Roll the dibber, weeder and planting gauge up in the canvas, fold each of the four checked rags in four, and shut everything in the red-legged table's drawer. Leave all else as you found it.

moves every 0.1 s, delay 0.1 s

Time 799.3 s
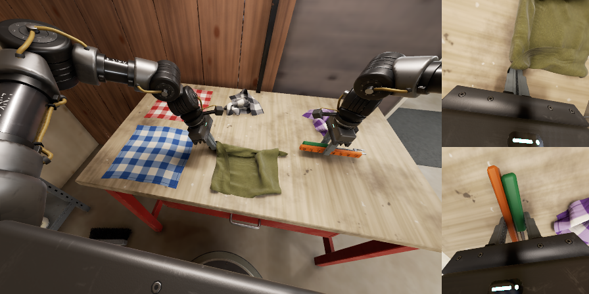C550 R602622347500600500518500598035e628527295 L498625353541591493483500401002e415535339

R512500465
R511500464e523496475
R511500464
R511501465
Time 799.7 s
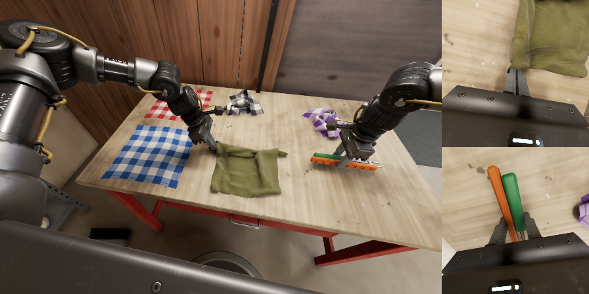C550 R607623332500600501518499598035e638526284 L498625353541591493483500401002e415535339

R510502468
R508503473
R506504478
R504505484e511512488
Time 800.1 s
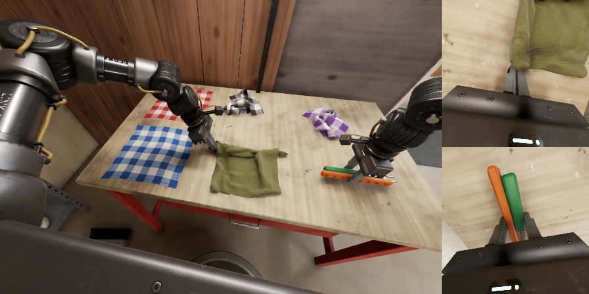C550 R611624320500600501518499598035e645527276 L498624353541591493483500401002e415535339

R502507488
R501508491
R500506493
R500505494
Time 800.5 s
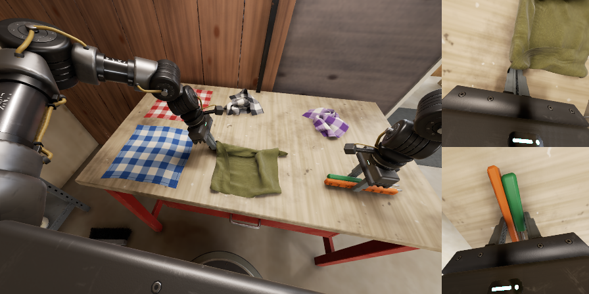C550 R612626315500600500518500598035e648531273 L498624353541591493483500401002e415535339

R500504495
R500503497
hold
hold
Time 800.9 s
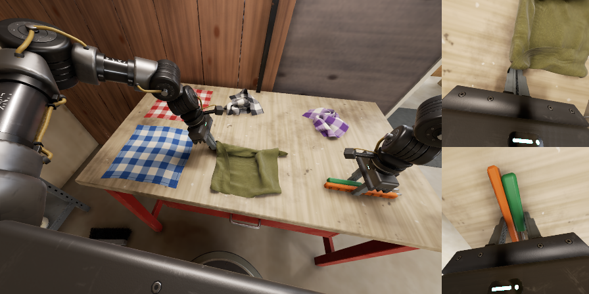C550 R612628314500600500518500598035e648532273 L498624353541591493483500401002e415535339

hold
R500499499500500500511
hold
hold
hold
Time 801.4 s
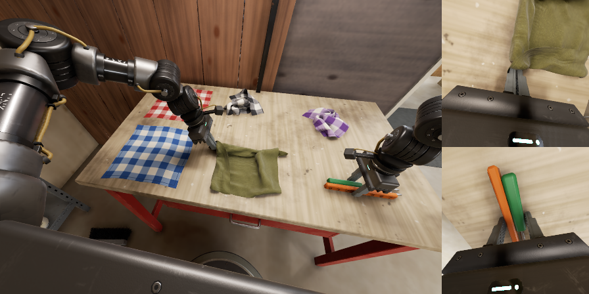C550 R612628314500600500518500598046e648532273 L498624353541591493483500401002e415535339

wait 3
R500499500
R500497500e500497500 Le501497500
R499494500e500494500 L500501500e501496501
R499492500e500492501 Le501496501
